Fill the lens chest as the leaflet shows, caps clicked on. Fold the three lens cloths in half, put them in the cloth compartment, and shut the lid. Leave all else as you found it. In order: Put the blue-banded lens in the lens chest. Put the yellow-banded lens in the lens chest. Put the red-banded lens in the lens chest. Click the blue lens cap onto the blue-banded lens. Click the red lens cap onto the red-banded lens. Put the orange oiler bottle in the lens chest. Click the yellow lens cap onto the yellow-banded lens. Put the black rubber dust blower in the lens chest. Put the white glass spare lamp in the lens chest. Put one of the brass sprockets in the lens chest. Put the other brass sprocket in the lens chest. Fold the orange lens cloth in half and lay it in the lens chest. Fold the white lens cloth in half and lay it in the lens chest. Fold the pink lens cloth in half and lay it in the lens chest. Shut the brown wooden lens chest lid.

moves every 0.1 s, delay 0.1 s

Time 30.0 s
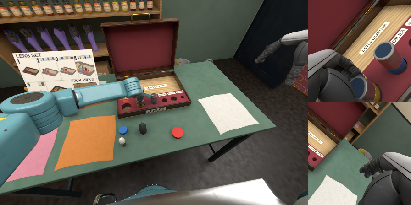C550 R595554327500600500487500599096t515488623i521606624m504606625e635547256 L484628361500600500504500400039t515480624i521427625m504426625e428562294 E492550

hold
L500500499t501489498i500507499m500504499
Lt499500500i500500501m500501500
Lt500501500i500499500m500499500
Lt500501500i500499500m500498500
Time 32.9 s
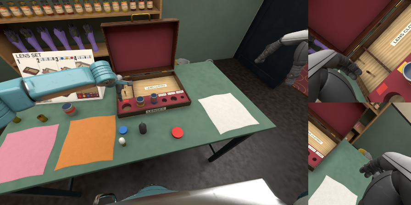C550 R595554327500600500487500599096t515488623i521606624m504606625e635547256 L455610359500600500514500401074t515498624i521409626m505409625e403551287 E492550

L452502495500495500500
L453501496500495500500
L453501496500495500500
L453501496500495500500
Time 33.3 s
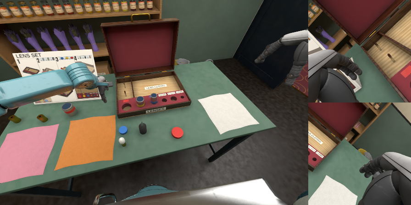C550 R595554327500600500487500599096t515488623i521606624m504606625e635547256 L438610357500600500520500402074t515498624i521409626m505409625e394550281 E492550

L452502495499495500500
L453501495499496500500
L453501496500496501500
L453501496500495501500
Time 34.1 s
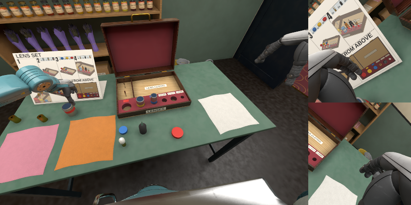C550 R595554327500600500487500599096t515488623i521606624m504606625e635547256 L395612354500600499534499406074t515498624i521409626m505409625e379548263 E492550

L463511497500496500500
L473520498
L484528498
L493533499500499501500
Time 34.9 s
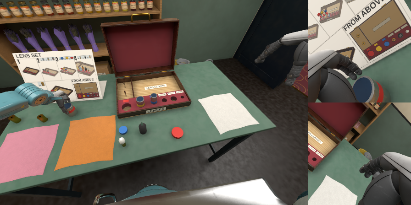C550 R595554327500600500487500599096t515488623i521606624m504606625e635547256 L382630353500600499538499408074t515498624i521409626m505409625e380556263 E492550

L500504500
hold
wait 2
Lt500495500i500504500m500506500
Lt500489500i500510500m500511500
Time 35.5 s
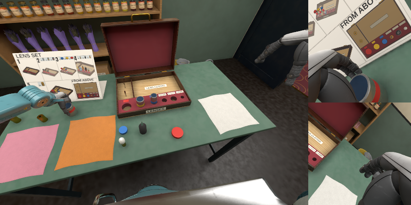C550 R595554327500600500487500599096t515488623i521606624m504606625e635547256 L382632353499600499538500408074t515498624i521409626m505409625e380556263 E492550

Lt500488500i500511500m500512500
Lt500489500i500510500m500511500
Lt500497500i500501500m499500500
Lt500498500i500501500m500500499
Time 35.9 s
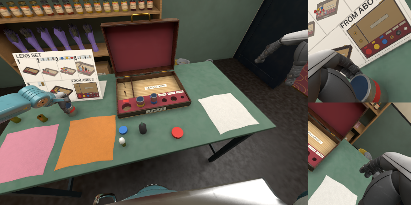C550 R595554327500600500487500599096t515488623i521606624m504606625e635547256 L382631353499600499538500408051t515486625i521420626m505421626e380556263 E492550

Lt500489499i500506499m500503499
Lt501480496i500513498m500507498
Lt501481496m500508498
Lt501477495i499516497m500512498
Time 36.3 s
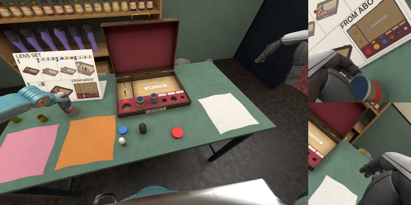C550 R595554327500600500487500599096t515488623i521606624m504606625e635547256 L382632353500600499538500408048t516483624i521422625m504421625e380556263 E492550

hold
Li499516497
hold
hold
L500497500
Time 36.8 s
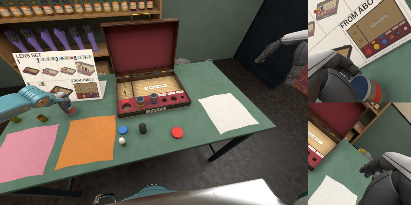C550 R595554327500600500487500599096t515488623i521606624m504606625e635547256 L382632353500600499538500408047t516484624i521422625m504422625e380556263 E492550

L500493500
L500485500
L500477500
L501469500501501499500
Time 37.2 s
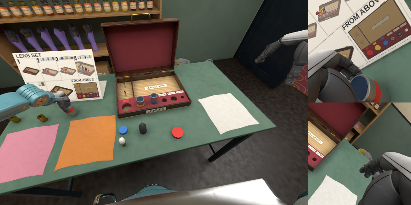C550 R595554327500600500487500599096t515488623i521606624m504606625e635547256 L382629352500600499538499408047t516484624i521423625m504422625e380555262 E492550

L502465500
L509467501
L520474501500502500500
L532485502500503500500
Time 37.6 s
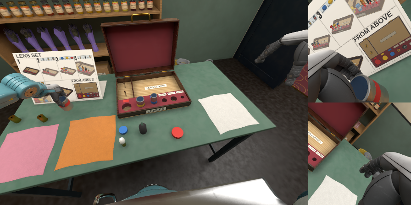C550 R595554327500600500487500599096t515488623i521606624m504606625e635547256 L384616353500600500538500407047t516484624i521423625m504422625e377550260 E492550

L541493503500504500500
L546498503500504500500
L546499503500504500500e509499514
L546500502500505500500
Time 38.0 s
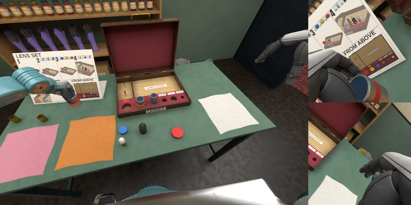C550 R595554327500600500487500599096t515488623i521606624m504606625e635547256 L402612354500600500532500405047t516484624i521423625m504422625e380549265 E492550

L546499502500505500500
L547499502499504499500
L547499503500504500500
L547499503500505500500
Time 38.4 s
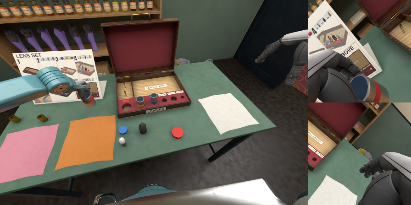C550 R595554327500600500487500599096t515488623i521606624m504606625e635547256 L422612354501600500526500403047t516484624i521423625m504422625e386551273 E492550

L546499502500505500500
L546499503500504500500
L546499503500504500500
L546499503500504500500
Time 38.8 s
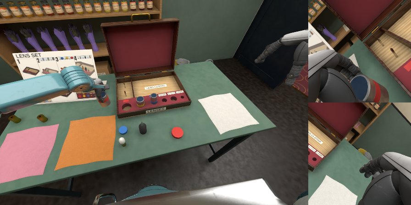C550 R595554327500600500487500599096t515488623i521606624m504606625e635547256 L439612355500600500520500402047t516484624i521423625m504422625e393552279 E492550

L545499502500504500500
L541502502500504500500
L533505502500504499500
L521511501
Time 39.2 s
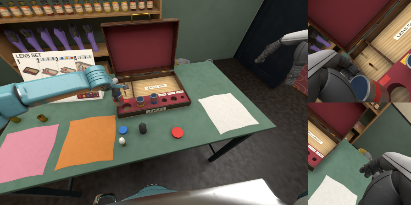C550 R595554327500600500487500599096t515488623i521606624m504606625e635547256 L457612356500600500515500401047t516484624i521423625m504422625e403553286 E492550

L511514500
L504513500
L501508500
hold
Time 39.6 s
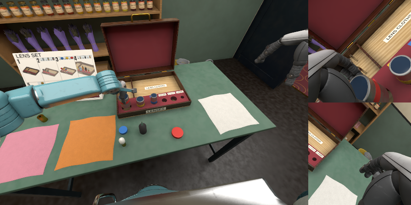C550 R595554327500600500487500599096t515488623i521606624m504606625e635547256 L464618356501600500513500401047t516484624i521423625m504422625e408557288 E492550

L500501500
hold
hold
hold
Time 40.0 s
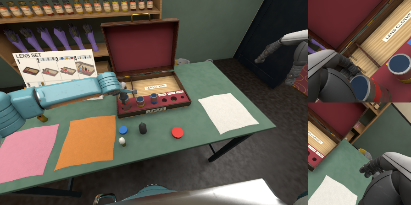C550 R595554327500600500487500599096t515488623i521606624m504606625e635547256 L464619356501600500513500401047t516484624i521423625m504422625e408557288 E492550

L500500500500500501500
L500501500500500502500
L500503500500500502500
L500504500500500502500
L501504500500500502500t500477495i500514498
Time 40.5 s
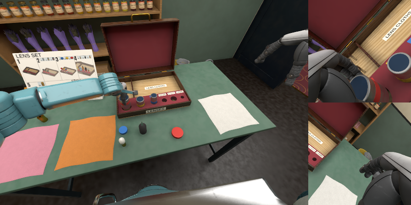C550 R595554327500600500487500599096t515488623i521606624m504606625e635547256 L463620357499600500513500401047t516484624i521423625m504422625e409557289 E492550

L501504500500500503500
L501504500
L500504500
L500505500
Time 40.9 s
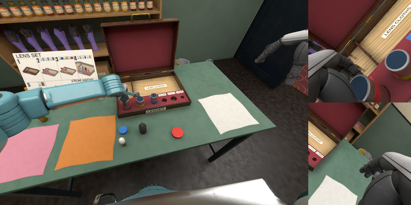C550 R595554327500600500487500599096t515488623i521606624m504606625e635547256 L464622357496600500513500401047t515484624i521423625m504422625e411558289 E492550

L500505500
L500505500t500478496
L500505500
L500505500
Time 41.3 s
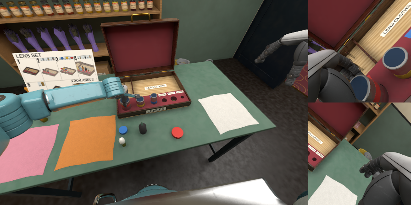C550 R595554327500600500487500599096t515488623i521606624m504606625e635547256 L464624357496600500513500401047t515484624i521423625m504422625e411559289 E492550

L500505500t501479496i499513498
L500505500i499512498m501510498
L500506500t501480496
L500505500
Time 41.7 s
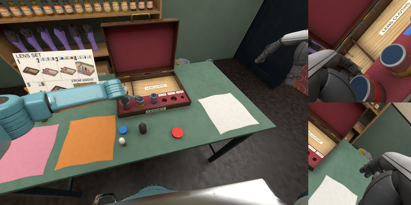C550 R595554327500600500487500599096t515488623i521606624m504606625e635547256 L464627357496600500513500401047t514484624i521423625m504422625e412560289 E492550

L500505499
L500505500
L500505500t502479496
L500505500
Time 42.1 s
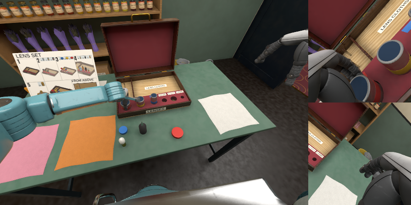C550 R595554327500600500487500599096t515488623i521606624m504606625e635547256 L464629357496600500513500401047t514484624i521423625m504422626e412561289 E492550

L500505500
L501505499
L500499500t502477496i500513498
hold
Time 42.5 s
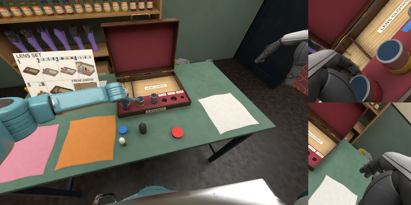C550 R595554327500600500487500599096t515488623i521606624m504606625e635547256 L464630357496600500513501401047t515484624i521423625m504422626e413562289 E492550

hold
hold
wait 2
L501500499t501487498i499507499m500506499
Lt500499500i500501500m500501500
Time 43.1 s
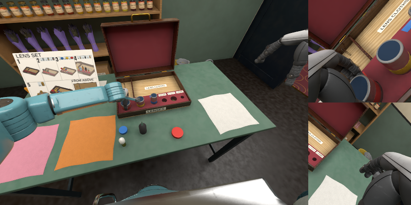C550 R595554327500600500487500599096t515488623i521606624m504606625e635547256 L464630357496600500513500401047t515484624i522423625m504422626e412562289 E492550

Lt500501500i500499500m500499500
Lt500501500i500499500m500498500
Lt500502500i500498500m500498500
Lt500502500i500498500m500498500
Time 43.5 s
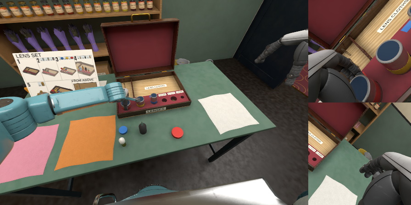C550 R595554327500600500487500599096t515488623i521606624m504606625e635547256 L464630357496600500513501401053t515487625i521420626m504419626e412562289 E492550

Lt500507500i500492500m500493500
Lt500507500
Lt500505500
hold
hold
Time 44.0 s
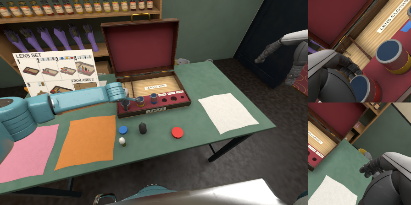C550 R595554327500600500487500599096t515488623i521606624m504606625e635547256 L464630357496600500513501401066t515494625i522413626m504413626e412562289 E492550

hold
L499497500t500499500
L499493500t501493500i499504500m500503499
L500487500500499499500t500498500i500502500
L500481500500498498500t500495500i500504500
L499475498500497497500t500501500i500501500
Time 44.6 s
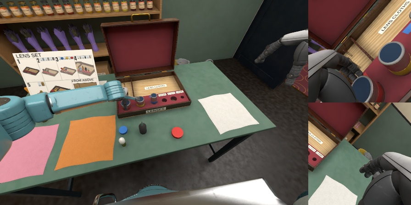C550 R595554327500600500487500599096t515488623i521606624m504606625e635547256 L464627357496600500513500401060t515490625i521415626m504415625e412560289 E492550

L498473495500495497500
L498477489501491498500i500499500
L498485483500487499500
L498492477500485500500
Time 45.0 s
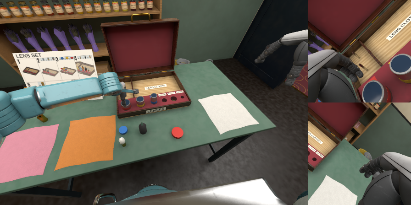C550 R595554327500600500487500599096t515488623i521606624m504606625e635547256 L463617354500600501521501402060t515490625i521416626m504416625e408556288 E492550

L499497473500484500500
L498501471499483500500
L498501471499483500500
L498500470500484501500
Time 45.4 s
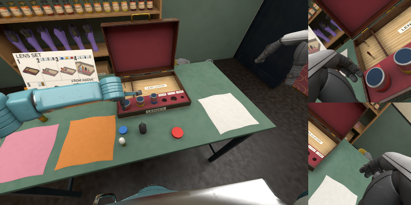C550 R595554327500600500487500599096t515488623i521606624m504606625e635547256 L462614344501600501543500410060t515491625i521416626m504416625e407557288 E492550

L498501471500484501500e503503501
L499504472499483500500e505499503
L500507475499484500500e507498504
L501514480499489500500e506498504
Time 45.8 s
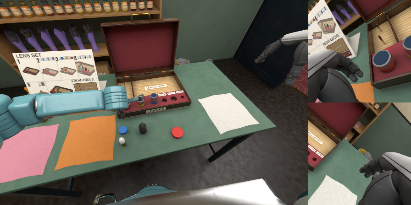C550 R595554327500600500487500599096t515488623i521606624m504606625e635547256 L461615331500600501563500423060t515491625i521416626m504416625e408558288 E492550

L502520485e506499503
L502522491e506498503
L502521494500500500500e507497504
L502516497e506497504
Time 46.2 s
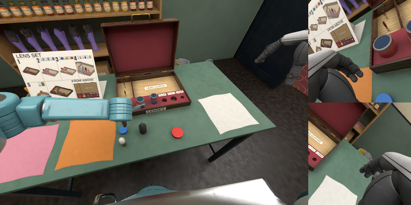C550 R595554327500600500487500599096t515488623i521606624m504606625e635547256 L462623325500600500571500429060t515491625i521416626m504416625e411558289 E492550

L501509499e504498503
L500504500e503497502
Le502498501
L500500500
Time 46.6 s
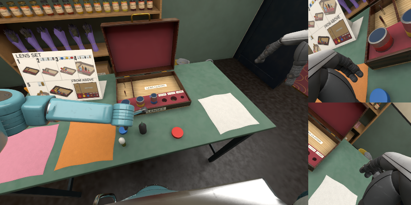C550 R595554327500600500487500599096t515488623i521606624m504606625e635547256 L462627324500600500571500429060t515491625i521416626m504416625e413556291 E492550

hold
hold
L500502500t500499500
L500504500t500493500i500504500m500502500
L500507500t500499500i500502500
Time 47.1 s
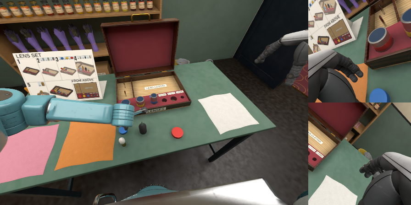C550 R595554327500600500487500599096t515488623i521606624m504606625e635547256 L462628324500600500571500429060t515490625i521416626m504416625e413557291 E492550

L500510500t500494500i500504500m500503500
L501515500t500501500i500500499m500501501
L501518500i500499500
L500520500500499500500i500499500
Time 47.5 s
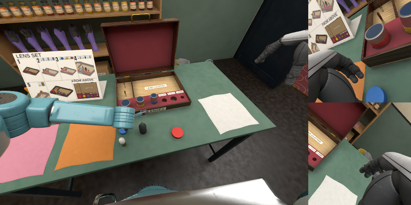C550 R595554327500600500487500599096t515488623i521606624m504606625e635547256 L462633324500600500571500429053t515486625i521419625m504418625e414560290 E492550

L500520499
L500516499
L500513500m500500499
L500509500
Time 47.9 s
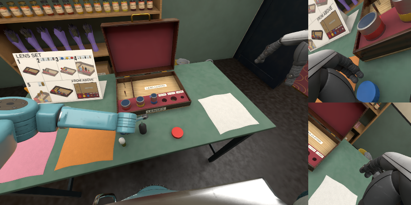C550 R595554327500600500487500599096t515488623i521606624m504606625e635547256 L462640323500600500571500430055t515488625i521418625m504418626e416564290 E492550

L500505500
L500502500
hold
hold
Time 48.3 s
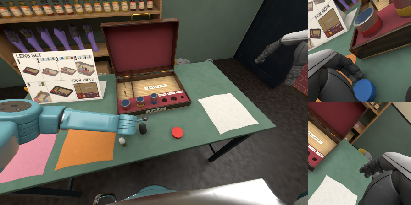C550 R595554327500600500487500599096t515488623i521606624m504606625e635547256 L462642324500600500571500430055t515488625i521418625m504418625e416564289 E492550

Lt500497500i500503500m500502500
Lt500492500i500508500m500508500
Lt500499500i500501500m500501500
Lt500492499i500505500m500502500
Lt500499500i500502500m500502500
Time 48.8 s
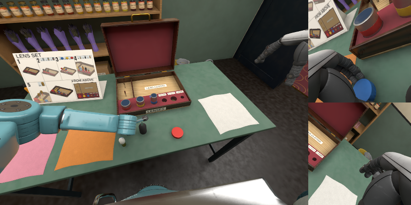C550 R595554327500600500487500599096t515488623i521606624m504606625e635547256 L462642324500600500571500430047t515484625i521422625m504422625e416564289 E492550

Lt500496500i500505500m500505500
Lt500496500i500505500
Lt500499500i500501500m500504500
Lt500493499i500504499m500501500
Lt501483496i499510498m500504499
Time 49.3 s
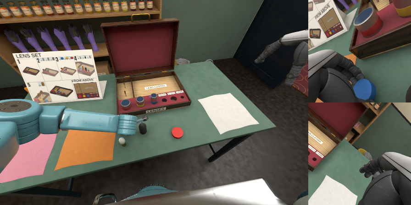C550 R595554327500600500487500599096t515488623i521606624m504606625e635547256 L462642324500600500571500430040t515481625i521426626m504426625e416564289 E492550

Lt502474493i499516496m500507498
hold
Li500517496m500509498
Lt502478495i500516497
